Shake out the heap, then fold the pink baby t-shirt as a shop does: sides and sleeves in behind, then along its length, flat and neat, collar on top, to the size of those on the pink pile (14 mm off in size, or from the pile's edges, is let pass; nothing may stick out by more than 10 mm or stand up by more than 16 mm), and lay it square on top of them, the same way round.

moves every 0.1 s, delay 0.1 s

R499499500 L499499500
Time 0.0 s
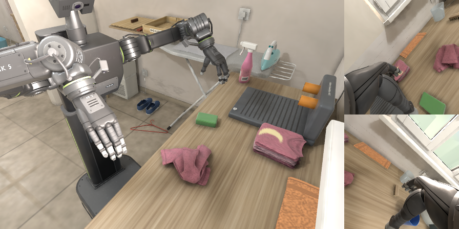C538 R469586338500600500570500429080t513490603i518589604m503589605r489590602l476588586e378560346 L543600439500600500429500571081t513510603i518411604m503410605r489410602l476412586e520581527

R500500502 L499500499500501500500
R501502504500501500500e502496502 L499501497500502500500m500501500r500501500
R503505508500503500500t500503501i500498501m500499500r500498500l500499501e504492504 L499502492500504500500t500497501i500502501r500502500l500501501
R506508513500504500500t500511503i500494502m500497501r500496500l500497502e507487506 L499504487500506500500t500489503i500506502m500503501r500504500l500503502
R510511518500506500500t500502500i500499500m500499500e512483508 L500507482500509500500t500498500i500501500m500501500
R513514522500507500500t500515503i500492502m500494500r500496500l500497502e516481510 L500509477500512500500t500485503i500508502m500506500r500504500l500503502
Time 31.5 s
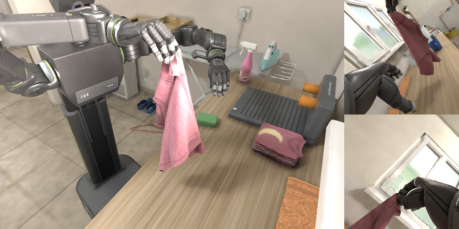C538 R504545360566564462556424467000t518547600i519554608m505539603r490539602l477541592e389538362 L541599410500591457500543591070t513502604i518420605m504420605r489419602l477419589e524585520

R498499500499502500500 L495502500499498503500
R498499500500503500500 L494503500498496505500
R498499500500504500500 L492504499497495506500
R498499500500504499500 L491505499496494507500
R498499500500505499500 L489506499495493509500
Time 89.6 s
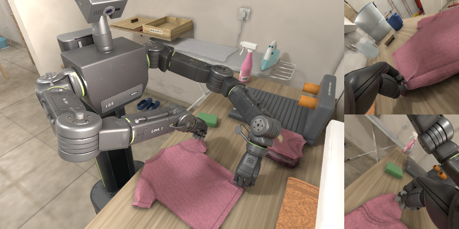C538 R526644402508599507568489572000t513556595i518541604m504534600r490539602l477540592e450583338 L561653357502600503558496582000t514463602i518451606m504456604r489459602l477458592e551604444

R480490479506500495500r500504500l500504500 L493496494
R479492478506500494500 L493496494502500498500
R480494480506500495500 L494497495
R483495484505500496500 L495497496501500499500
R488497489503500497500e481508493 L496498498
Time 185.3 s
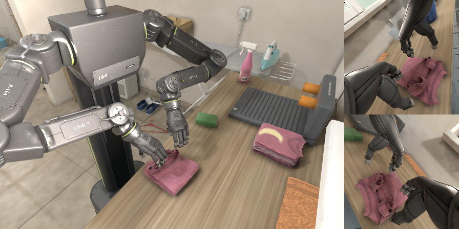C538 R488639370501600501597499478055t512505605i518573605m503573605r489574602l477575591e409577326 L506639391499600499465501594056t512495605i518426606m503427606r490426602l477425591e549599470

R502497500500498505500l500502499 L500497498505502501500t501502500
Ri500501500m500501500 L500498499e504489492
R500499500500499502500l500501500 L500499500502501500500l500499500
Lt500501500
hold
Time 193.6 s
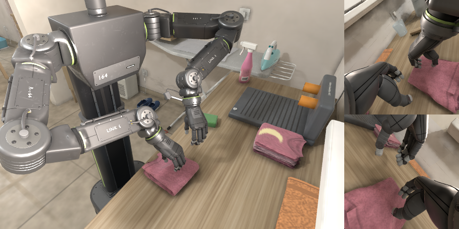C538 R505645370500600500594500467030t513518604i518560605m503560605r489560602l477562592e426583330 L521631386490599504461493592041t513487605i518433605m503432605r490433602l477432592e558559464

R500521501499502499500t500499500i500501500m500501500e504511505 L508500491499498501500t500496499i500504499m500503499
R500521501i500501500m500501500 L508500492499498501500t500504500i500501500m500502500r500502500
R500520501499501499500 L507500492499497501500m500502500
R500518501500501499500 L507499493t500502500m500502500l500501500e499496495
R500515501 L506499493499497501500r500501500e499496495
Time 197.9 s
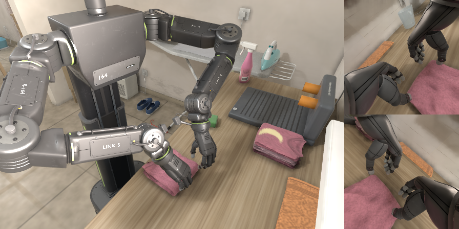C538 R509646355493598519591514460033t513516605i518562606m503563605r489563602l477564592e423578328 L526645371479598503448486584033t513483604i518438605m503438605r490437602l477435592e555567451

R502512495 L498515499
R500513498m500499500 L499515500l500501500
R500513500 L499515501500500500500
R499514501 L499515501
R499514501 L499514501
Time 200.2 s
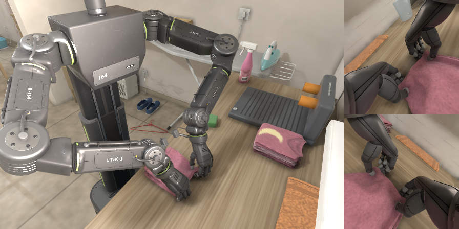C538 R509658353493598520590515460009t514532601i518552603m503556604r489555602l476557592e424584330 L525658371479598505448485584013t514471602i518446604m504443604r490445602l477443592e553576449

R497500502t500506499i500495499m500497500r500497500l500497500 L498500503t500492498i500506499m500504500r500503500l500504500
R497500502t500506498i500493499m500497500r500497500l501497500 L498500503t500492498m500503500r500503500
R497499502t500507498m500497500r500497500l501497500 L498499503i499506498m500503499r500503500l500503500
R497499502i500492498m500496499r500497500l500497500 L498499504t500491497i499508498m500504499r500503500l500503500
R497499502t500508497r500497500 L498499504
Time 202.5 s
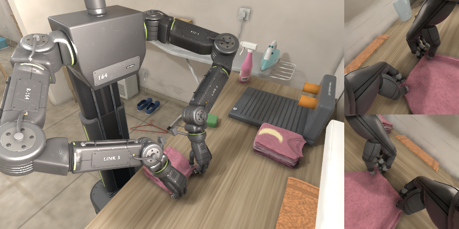C538 R507657354493598521590515460004t514534603i518550605m503550605r490546602l477546592e423584329 L524658373479598505448484584004t514467603i517450605m504450605r490455602l476454592e553576450

R499495501t500513495 L500495501t500486494i500511496
R499492501m500496498 L499492502
R499489501 L499489502t500491497i499508498m500503499
R499487501r500498500 L499487502t499496499i499506499m500502500
R498486501 L498486501i499506498
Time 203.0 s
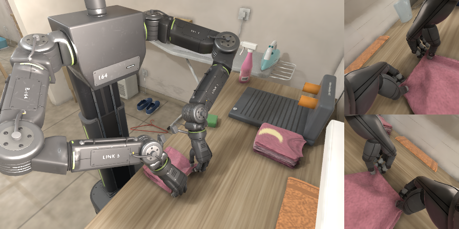C538 R507655354493598520590515460003t514534603i517550605m503549605r490546602l477546592e422583329 L524655373479598505448485584004t514467603i518450606m503451605r490456602l476455592e553574450

R498485501 L498485502t499494498i499507498m500503499r500501500l501501500
R498483502499500499500 L498484502499500499500e502489501
R497482503499500498500 L498482503498500499500
R497481503499500497500 L497481503498500498500
R496480503499500497500 L497480503497500498500
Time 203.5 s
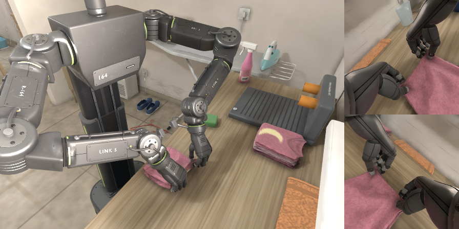C538 R506648355494598520591514460003t514534603i517550605m503549605r490545603l477546592e421580328 L523649373479598503448486584004t514468604i518451606m503451605r489457603l477456592e554571451

R496481503499500497500 L497481504497500498500
R497482503498500497500 L497482504497500499500
R497485503 L497485503498500499500
R498488502499500498500 L498488502498500499500
R498492501 L498492502
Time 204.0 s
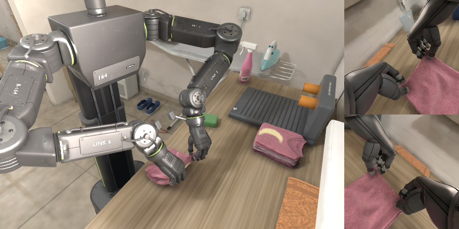C538 R505641355498598518591509459003t514534603i517550605m503549605r490545603l477546592e418578327 L522641374482598500448490585004t514468604i518451606m503451605r489457603l477456592e556568454

hold
hold
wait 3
R498497502 L499497502500500499500
R497493503499500499500 L498493503
R496487504498500498500e498492498 L496487504499500498500
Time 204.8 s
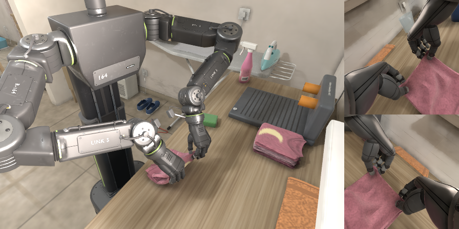C538 R505640355499598518591508460003t514534603i517550605m503549605r490545603l477546592e417577326 L522640374482598499448491585004t514468604i518451606m503451605r489457603l477456592e556567455

R494482505497500498500 L494482505498500497500e501489501
R493477506496500497500 L493477506497500495500
R492474507495500497500 L492474507497500495500
R493473507495500496500 L493474507497500495500
R494475506495501496500 L494475506497500495500
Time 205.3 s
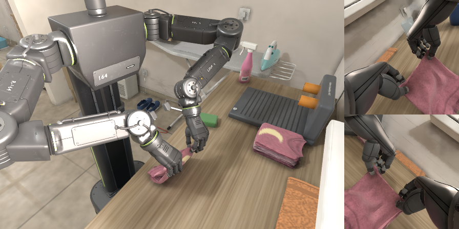C538 R503633357502599514591504459003t514534603i517550605m503549605r490545603l477546592e415573326 L520633376487599496447496585004t514468604i518451606m503451605r489457603l477456592e556563455

R495477505495501496500 L495476505496500495500
R496478504495500496500 L496478504496500495500
R497479503495500495500 L496479504496500495500
R497479503495500495500 L496479503495500494500e499489499
R497480503495500494500 L497480503495500494500
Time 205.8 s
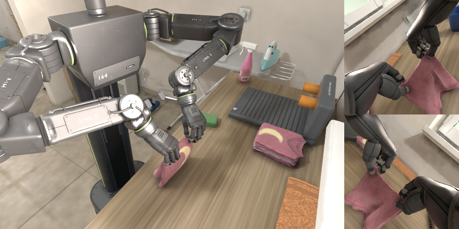C538 R502623359508599506591495459003t514534603i517550605m503549605r490545603l477546592e413570325 L518623377494599491447505585004t514468604i518451606m503451605r489457603l477456592e557559457

R496480503495500494500 L497480503495500494500
R497481503495500494500 L497482503495500494500
R498482502495500494500 L498482502494500494500
R499483501495500494500 L499483502494500494500e499490500
R500484500494500494500 L501484500494500494500e497487497
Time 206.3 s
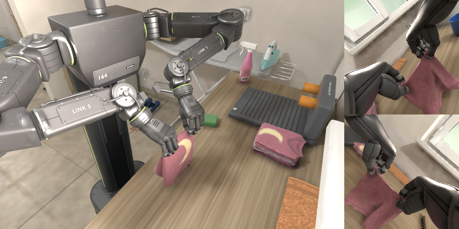C538 R501615359517599499590484459003t514534603i517550605m503549605r490545603l477546592e411569325 L518615378503599484448515584004t514468604i518451606m503451605r489457603l477456592e556555457

R502484499494500493500 L502484499494500493500e498484498
R503484497493500493500 L504484497494500493500e497485497
R505484496493500492500 L505484496494500492500e498488498
R507484494493500492500 L506484495493500492500e498492498
R508485493493500492500 L508485494493500492500
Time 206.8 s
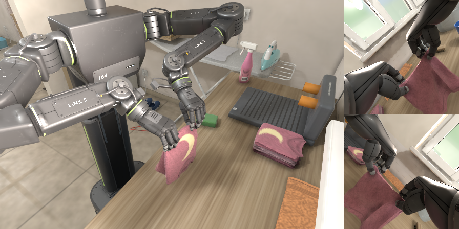C538 R502609358526596491588472461003t514534603i517550605m503549605r490545603l477546592e410568324 L519609377512596475450527582004t514468604i518451606m503451605r489457603l477456592e556550456

R508485493493500493500 L509486494493500493500
R508486493494500493500 L509487493494500493500
R508487494494500493500 L508487493494500493500
R507489494495500494500e501498500 L507489494495500494500
R506491495496500495500e502496500 L506491495495500495500
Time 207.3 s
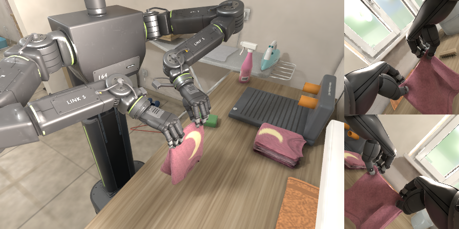C538 R506603355536592482585460464003t514534603i517550605m503549605r490545603l477546592e410567324 L523603373522592467454540579004t514468604i518451606m503451605r489457603l477456592e555548456

R504493496497500496500e501496500 L505493497
R503496498e501500500 L504495498498500497500
R501497499498500498500
R500498500499500499500 L500498500499500499500
hold
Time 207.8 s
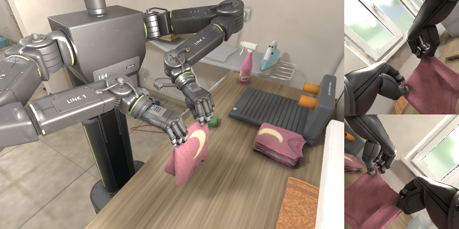C538 R509600353540589479582454466003t514534603i517550605m503549605r490545603l477546592e411567324 L525600371527589463456545578004t514468604i518451606m503451605r489457603l477456592e555548456

hold
hold
hold
hold
B500501501
B499507511
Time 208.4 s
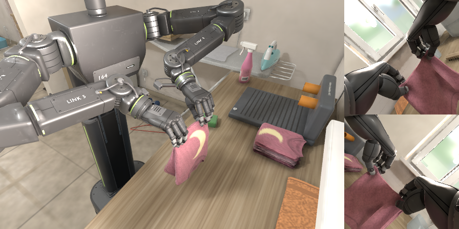C538 R509600353541589478582454466003t514534603i517550605m503549605r490545603l477546592e410567324 L525600371527589462456546577004t514468604i518451606m503451605r489457603l477456592e555548456

B497518528
B495529544
Lt500493498 B494535554
Lt500494498 B494535555
B495530548
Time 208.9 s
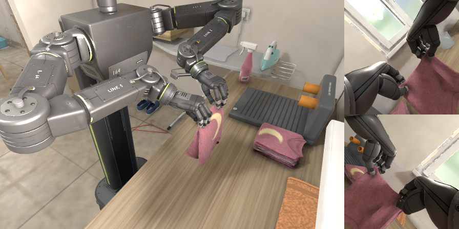C538 R530600376543589484586454478003t514534603i517550605m503549605r490545603l477546592e433567332 L544600396532589467446546570004t514468604i518451606m503451605r489457603l477456592e560548481

B497521532
L494499494 B499510513
B501511502
B504523499
B506537499
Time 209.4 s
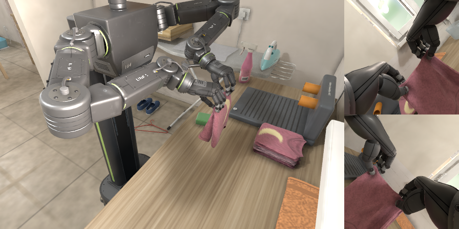C538 R540600389545589488587454485003t514534603i517550605m503549605r490545603l477546592e450567341 L552600411535589470441546566004t514468604i518451606m503451605r489457603l477456592e563548501

Lt500492498 B507545499
Lt500490497i500508497m501503499 B507547500
Lt500494498i500506498 B506541500
Lt500494498i500507498r500501499l500501500 B504528499
Lm500503499
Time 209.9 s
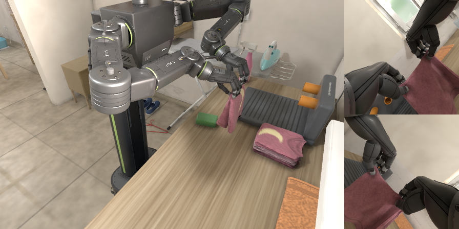C538 R558600410544589487588454485003t514534603i517550605m503549605r490545603l477546592e465567358 L570600432534589468440546566004t514467604i518451606m504451606r489457603l477456592e578548519

hold
Lr500501500
hold
hold
hold
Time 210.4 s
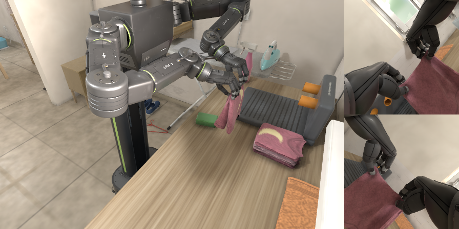C538 R556600408545589488587454485003t514534603i517550605m503549605r490545603l477546592e466567360 L568600430534589469441546566004t514468604i518451606m504451606r489458602l477457592e580548520

hold
hold
hold
hold
hold
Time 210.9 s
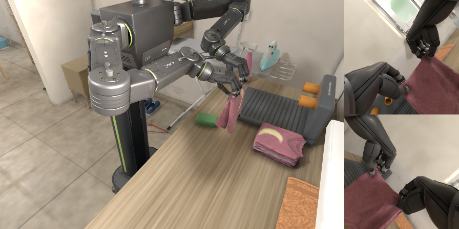C538 R556600409544589488588454485003t514534603i517550605m503549605r490545603l477546592e467567360 L569600430534589469441546566004t514468604i518451606m504451606r489458602l477457592e580548520

hold
hold
hold
hold
hold
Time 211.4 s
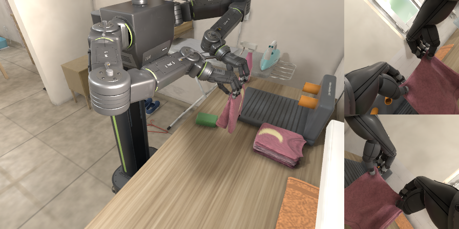C538 R557600409544589488588454485003t514534603i517550605m503549605r490545603l477546592e467567360 L569600431534589469441546566004t514468604i518451606m504451606r489458602l477457592e580548520

hold
hold
hold
hold
hold
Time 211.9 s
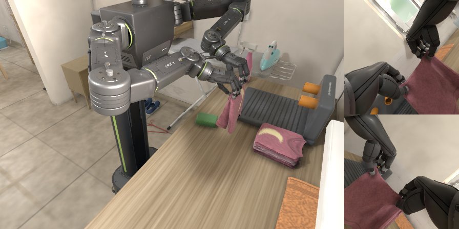C538 R557600409544589488588454485003t514534603i517550605m503549605r490545603l477546592e467567360 L569600431534589469441546566004t514468604i518451606m504451606r489458602l477457592e580548520

hold
hold
hold
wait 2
R502499500 L502499500
R504499499 L505499499
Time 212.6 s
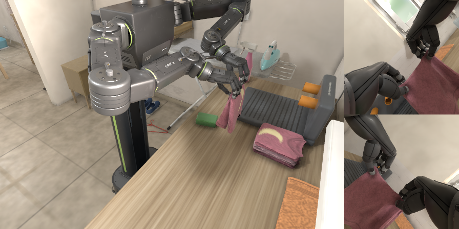C538 R557600409544589488588454485003t514534603i517550605m503549605r490545603l477546592e467567360 L569600430534589469441546566004t514468604i518451606m504451606r489458602l477457592e580548520

R510499497499500499500 L510499497499500499500
R514500495 L515500495
R520500493499501498500 L520500493499501498500
R524500491499501498500 L525500491499501498500t500491497i499508497m500504498
R529499489499501497500 L529499490499501497500t500489496e500500503
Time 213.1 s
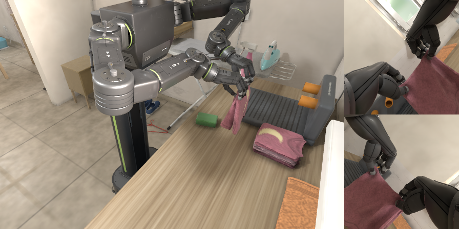C538 R562600407545588487587453485003t514534603i517550605m503549605r490545603l477546592e469567361 L574600428535588468442547566004t514468604i518451606m504451606r489458602l477457592e580549521

R532499488498501497500 L532499488498501497500t500488496i499510496m500505498e500500502
R534499487498501497500 L535499487498501497500t500486495i499511496e500501500
R535499487498501496500 L537499487498501497500t500485494e500503499
R537499486498501496500e520500508 L538499486498501496500t501484493i498512495m500506497e501504498
R537499486498501496500 L538499486498501496500e501505497
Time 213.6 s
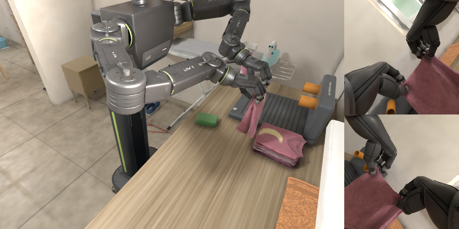C538 R576600401548586484585450485002t514534603i517550605m503549605r490545603l477546592e475568363 L589600423538586466444550566003t514467604i518451606m503451606r489458602l477457592e580549522

R536498485498502496500 L537499486498501496500i499513495e501507495
R534499485498502496500 L535499486498501497500e501507494
R532499486 L533499487498501497500t501485494e500505490
R530499487498501497500 L530499487498501497500
R527499488498501497500 L528499488498500497500
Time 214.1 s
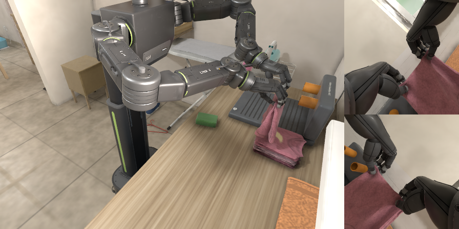C538 R591601395551584481583446484002t514534603i517550605m503549605r490545603l477546592e484568367 L604600417541584464447554566003t514466604i518450606m503451606r489458602l477457592e580551520

R526499488498501497500 L527499488498500497500
R525500488498501497500 L526500488498501497500
R526500488498501496500 L527501488498501497500
R526501487e518503513 L527502487498501497500e499508486
R527502486498501496500e519503514 L527502487498501497500e500510483
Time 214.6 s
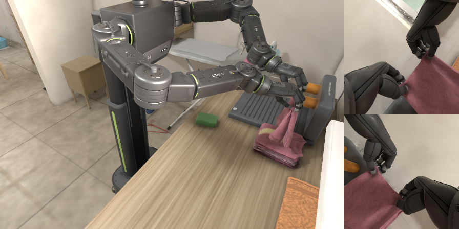C538 R603601390554581479580442485002t514534603i517550605m503549605r490545603l477546592e490570371 L616601411544581462450557565003t514466604i518450606m503451606r489458602l477457592e580554516

R527503486 L527502486498500497500e498510482
R526503486498501497500 L527503486498500497500e498514480
R525503487498501497500 L526503487498500497500e497513481
R524503487498501497500 L525503487498501497500e497515479
R523503488498501497500 L524503488498501497500e496515480
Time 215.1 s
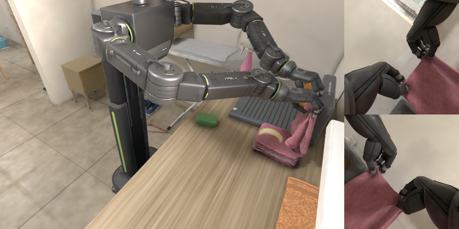C538 R614602384557579477578439485002t514534603i517550605m503549605r490545603l477546592e498571377 L628602406546579459453561564003t514466604i518450606m503451606r489458602l477457592e580557510

R522502489498501497500 L523503488498501497500
R520502490498501497500 L521503490498500497500
R517501491 L518502491498500497500
R514501492499500498500 L515502492
R511501493499500498500 L512501493499500498500
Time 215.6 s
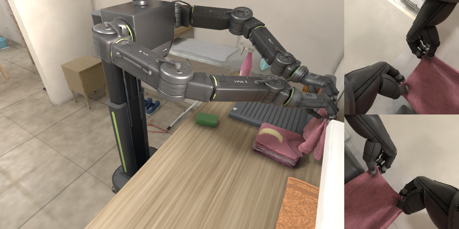C538 R624604380559577475576437486002t514534603i517550605m503549605r490545603l477546592e505574385 L637604401548576457456564563003t514466604i518450606m503451606r489458602l477457592e578563502

R508501495 L508501495
R505501497 L505501497499500499500
Lt500490496i499510496m501505498
Lt499495499i499508498m501503499
Lt499494498
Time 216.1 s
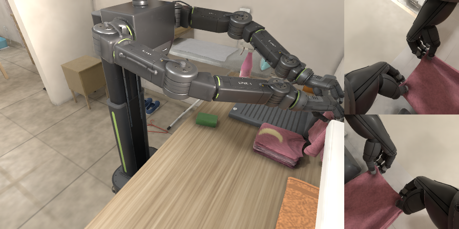C538 R627605378560576474575436486002t514534603i517550605m503549605r490545603l477546592e508575390 L641604399549575456456565563003t514466604i518450606m503451606r489458602l477457592e577566498

hold
Lm500504498r500501500l500501500
hold
hold
hold
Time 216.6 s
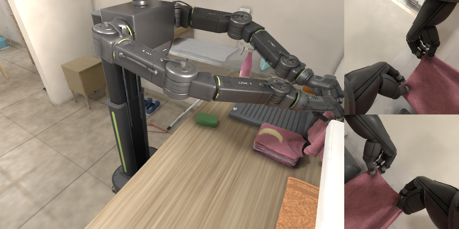C538 R627605378560576474575436486002t514534603i517550605m503549605r490545603l477546592e508575390 L641604399549575456456565562003t514467604i518451607m503452605r489458602l477457592e577567498

R497498500 L498498502
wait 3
Rm501496499
hold
R498501500500500499500 L499501500
R498503499l500499500 L500503498500500499500
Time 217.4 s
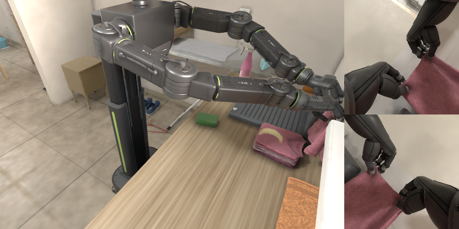C538 R627604378560576474575436486002t514534603i517550605m503549605r490545603l477546592e508575390 L641604399549575456456565562003t514467604i518451607m503452605r489458602l477458592e577566499

R499507497499500499500 L500507496
R500511495 L501510496499500499500
R500513495499501499500 L500512496499500499500
R499513496 L500513497
R498512498499500498500 L499512498499500499500
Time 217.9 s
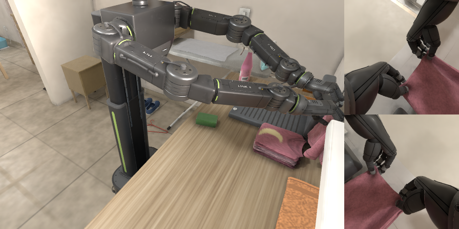C538 R628608376561575473574435487002t514534603i517550605m504549605r490545603l477545592e509578392 L641607397550575456457565562003t514467604i518451607m503452605r489458602l477458592e576570496

R496511499 L497511500499500498500
R496510500 L496510501
R495509501 L496509502e496509496
R495508502499500499500 L495508503
R494506503 L495505503499500499500
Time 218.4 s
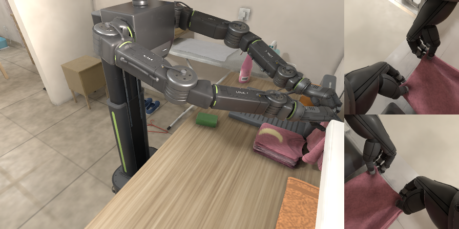C538 R628613376562574473573433487002t514534603i517550605m504549605r490545603l477545592e509582393 L641613397551573455458567562003t514467604i518451607m503452605r489458602l477458592e574576495

R493504504 L493504504
R491502504 L492502505
R490501506500500499500 L491500506500500499500
R488500507 L489500507
R487500507 L487499508500500499500t500492497i499508497
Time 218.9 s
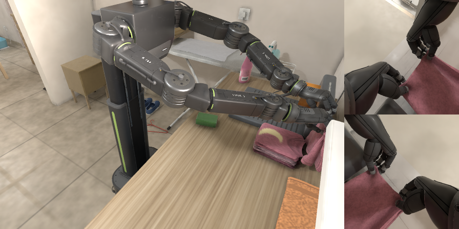C538 R625615377563573472573433488002t514534603i517550605m504549605r490545603l477545592e506584391 L639615398551573455459568561003t514467604i518451607m503452605r489458602l477458592e575577498

R486499508499500499500e490502489 L486500509
R485500509e490501489 L486499510t500490497i499509497
R484500509 L486500510t500488496i500510496m501505498
R485500509 L485500510499500499500t500486495i500511496
R485500508500500499500 L485501510t500485494i499512495m500506498
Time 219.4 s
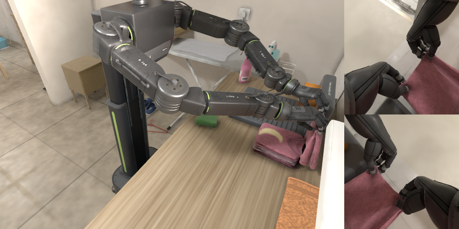C538 R620615380563572472572432488002t514534603i517550605m504549605r490545603l477545592e502586386 L634615401552572455459568561003t514467604i517451606m503452605r489458602l477458592e577576504

R485502509 L485502509t500484493i499513495
R485503509 L486503509
R484505509 L485505509
R484507509499500499500 L485507510500500499500t500486495i499512496
R485508510 L484508510t500488495i498511496m501505497e500506510
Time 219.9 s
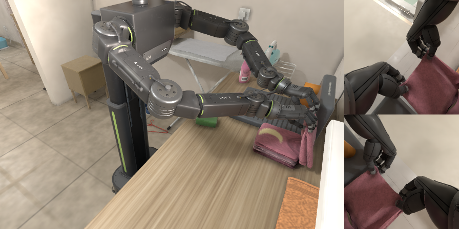C538 R615616384564571471572431488002t514534603i517550605m504549605r490545603l477545592e497588382 L628616405553571454460569560002t514466604i519451606m503451606r489458602l477458592e578578509

R486508508 L486507509499500499500t500486494i498512495m501506497r500501500e500504508
R488507507 L489506507t500488496i499511496
R491505505 L491505505t500489496m500505498
Lt500491497i499510497m500504498
R497501502 Lt499493498i499508498
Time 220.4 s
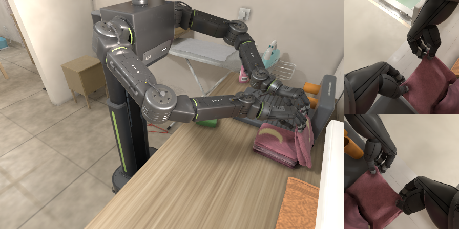C538 R610620387564571471571431489002t514534603i517550605m504549605r490545603l477545592e493591381 L623619408554570453460570560003t514467604i518451606m503452606r489459603l477458592e578579513

R498500501
hold
Li499508497
hold
L499499501
R497500501 L498500502
R496501502500500499500 L497502503
R494504503 L494504504
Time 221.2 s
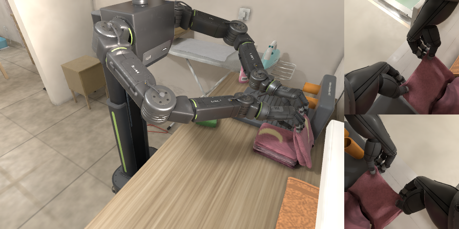C538 R609620387564571471571431489002t514534603i517550605m504549605r490545603l477545592e493592381 L623620408554570454460570560003t514468605i517451606m503452605r489459603l477458592e578580513

R491507505 L491507506500500499500
R488509507 L488509507
R486511508499500499500 L487512508499500499500
R486513509e493508500 L486513509
R486513509 L487513509499500499500
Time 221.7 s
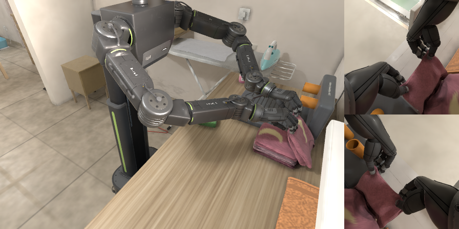C538 R605624389565570471570430489002t514534603i517550605m504549605r490545603l477545592e490595380 L619624411554570453461570560003t514468605i517451606m503452605r489459603l477458592e578582515

R487513508 L487513509
R488512508500500499500 L488512508
R489511506 L489511507500500499500
R489511506499500499500 L489511506
R490510506499500499500 L490511506499500499500e498506502
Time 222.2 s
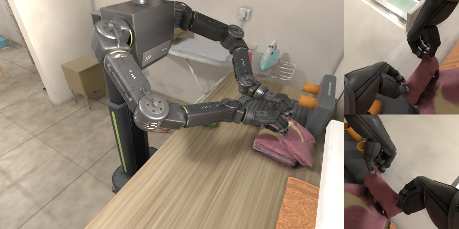C538 R601629392566569470570429489002t514534603i517550605m504549605r490545603l477545592e487598380 L614629414555569453462571559003t514468605i517451606m503452605r489459603l477458592e577586518

R490511506 L490511507499500499500
R490511506 L491511506
R491510506500500499500 L491510506
R491510506 L491510506
R491510505 L491511506
